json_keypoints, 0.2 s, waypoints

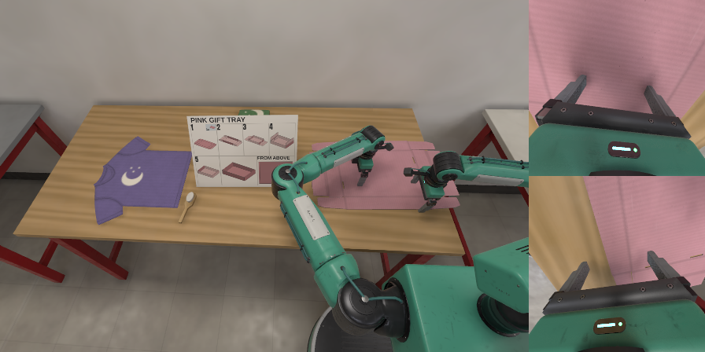R 504 -74 872, 10 -1 -99, 99 1 10, 110. L 648 113 815, -1 0 -100, -100 -2 1, 110. Base. Camera -63 437 1777, 58 6 -81, 5 -100 -4
{"right": {"points": [492.1, -73.7, 991.2, 439.6, -75.1, 865.2, 568.9, -73.8, 878.4]}, "left": {"points": [648.6, 113.4, 935.4, 583.0, 112.2, 815.7, 713.0, 114.5, 815.0]}, "base": [0.0, 0.0, 0.000]}

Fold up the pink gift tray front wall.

{"right": {"points": [492.2, -73.7, 991.2, 439.7, -75.1, 865.2, 569.1, -73.9, 878.4]}, "left": {"points": [636.4, 113.3, 933.4, 569.1, 112.5, 814.7, 699.0, 114.7, 812.1]}, "base": [0.0, -0.1, 0.000]}
